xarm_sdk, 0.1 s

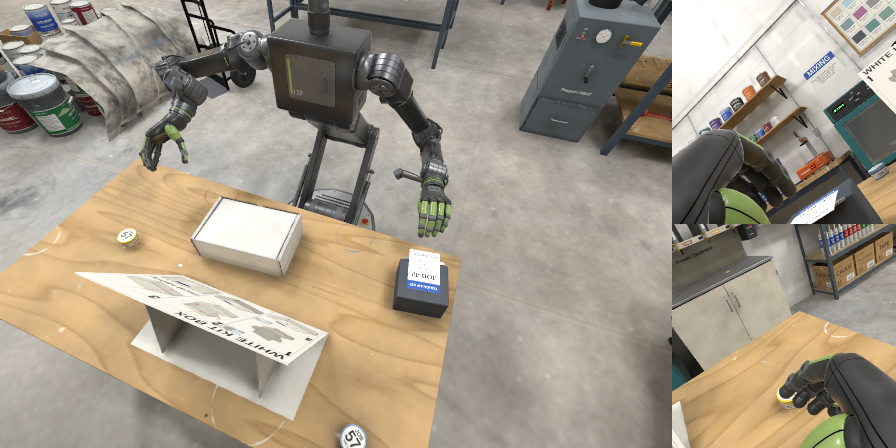R 506 -251 178, 64 51 -57, 62 -78 0, 74, tips 15 2 124, 21 91 125, 4 91 125, -13 92 122, -27 93 108. L 417 453 101, 85 11 -52, -51 -8 -86, 25, tips 15 -27 124, 21 -67 125, 4 -67 125, -12 -67 122, -28 -69 109. Base. Camera 974 425 767, -58 -22 -78, -37 93 1
right.set_servo_cartesian([505.8, -251.0, 178.2, -179.6, -55.1, 38.1])
right.set_gripper_position(655)
right.move_thumb(15.3, 2.5, 124.4)
right.move_index(21.4, 91.5, 125.4)
right.move_middle(3.7, 91.4, 125.1)
right.move_ring(-12.9, 92.0, 121.6)
right.move_little(-27.4, 93.0, 107.8)
left.set_servo_cartesian([417.1, 453.4, 100.5, -121.2, -0.4, -82.0])
left.set_gripper_position(218)
left.move_thumb(15.0, -27.0, 124.2)
left.move_index(20.6, -66.6, 125.2)
left.move_middle(4.0, -66.5, 125.5)
left.move_ring(-12.4, -66.7, 121.8)
left.move_little(-27.8, -68.7, 109.5)
base.move(0.0, 0.0, 0.0)

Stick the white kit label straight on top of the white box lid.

right.set_servo_cartesian([505.8, -250.1, 177.9, -179.7, -55.0, 38.3])
right.set_gripper_position(653)
right.move_thumb(15.3, 2.6, 124.4)
right.move_index(21.4, 91.9, 125.5)
right.move_middle(3.7, 91.6, 125.1)
right.move_ring(-12.9, 91.8, 121.6)
right.move_little(-27.5, 93.3, 107.7)
left.set_servo_cartesian([415.3, 460.0, 98.3, -120.5, -0.2, -80.5])
left.set_gripper_position(220)
left.move_thumb(15.1, -26.8, 124.0)
left.move_index(20.6, -66.8, 125.2)
left.move_middle(4.1, -66.4, 125.5)
left.move_ring(-12.4, -66.7, 121.9)
left.move_little(-27.8, -68.6, 109.4)
base.move(0.1, 0.1, 0.0)
